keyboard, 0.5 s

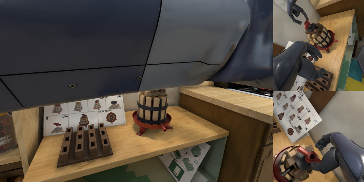R 98 46 713, 0 100 -3, -77 2 64, 45, tips 15 17 124, 23 76 125, 6 76 125, -10 40 63, -22 39 57. L -16 41 400, 0 100 0, -39 0 -92, 32, tips 15 -24 124, 24 -70 125, 6 -70 125, -10 -40 66, -21 -39 59. Base. Camera 383, 1 23 97, 100 -4 0

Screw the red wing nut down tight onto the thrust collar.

R> r2 w19 i1 q20 ring 0 0 2 little 1 0 1 L> x1
